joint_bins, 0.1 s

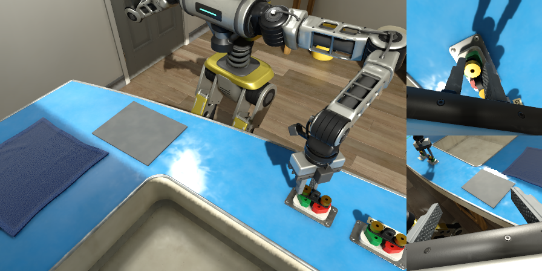R joints 7 58 58 138 -51 92 -3, 250 -246 323, 46 77 -44, 86 -50 2, 110. L joints 62 100 -70 99 -87 81 -121, 311 541 57, 0 0 -100, -86 51 0, 28. Torso joints 393. Base. Camera 784 671 688, -48 -51 -72, -71 70 -3

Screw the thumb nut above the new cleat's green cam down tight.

128 128 128 128 128 128 128 255 126 126 130 126 129 130 169 91 128 128 128 128
